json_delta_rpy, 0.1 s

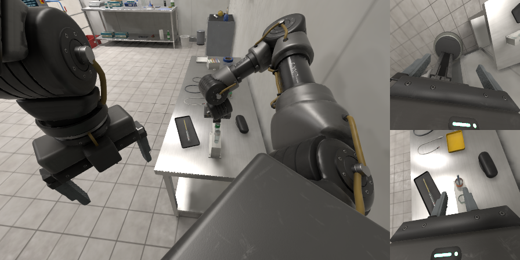R 456 -537 1041, 42 -53 -74, -77 -64 2, 36. L 312 -55 1266, 0 0 -100, 0 -100 0, 110. Camera 108 -57 1527, 51 -49 -71, -70 -72 0

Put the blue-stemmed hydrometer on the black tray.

{"right": {"position": {"x": -0.2, "y": -4.9, "z": -0.5}, "rotation": {"roll": -0.6, "pitch": -0.4, "yaw": -0.4}}}
